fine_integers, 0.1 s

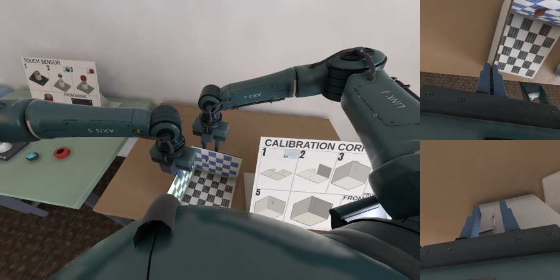R 452 -114 119, 1 0 -100, -53 -85 0, 36. L 359 14 140, 2 2 -100, -52 -85 -3, 3. Base. Camera 104 -20 562, 65 -17 -74, -25 -97 0
45248,-11379,11876,-30191,8671,-105,3590,35949,1412,14030,-29985,8396,-146,251,0,0,0

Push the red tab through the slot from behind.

45423,-11397,11860,-30202,8641,-107,3590,36151,1647,13356,-29874,8165,-182,0,-2,24,-1
